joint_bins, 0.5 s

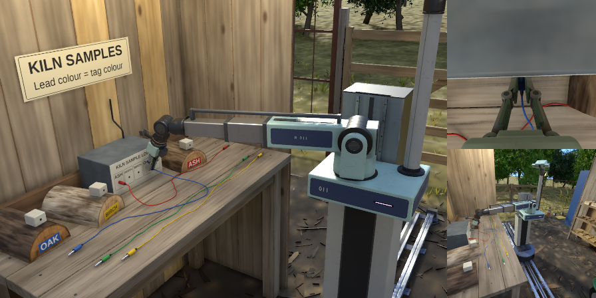R joints 77 88 133 153 -7 -62 14, 219 -828 933, 0 -46 -89, -100 -1 0, 13. Torso joints 671. Base. Camera 1427 409 1680, -76 -53 -37, -56 83 -4

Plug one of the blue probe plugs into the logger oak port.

128 128 128 128 128 128 128 0 128 128 128 128
